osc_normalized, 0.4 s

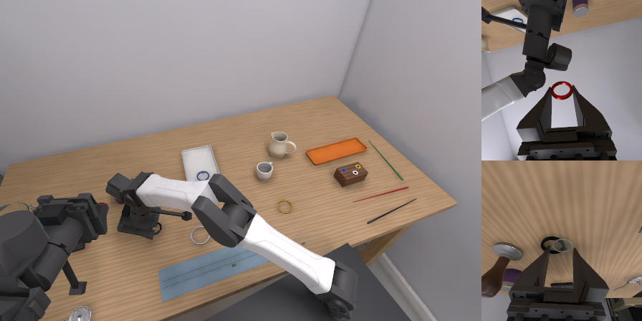R 485 62 19, 16 30 -94, -89 47 0, 44. L 421 130 286, 91 -34 -25, 36 93 2, 39. Camera 26 -35 747, 62 -30 -73, -43 -90 0

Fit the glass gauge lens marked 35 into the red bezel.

[0.000, 0.000, 0.000, 0.000, 0.000, 0.000, 0.02, -0.001, 0.001, -0.002, 0.000, 0.000, 0.000, -0.01]
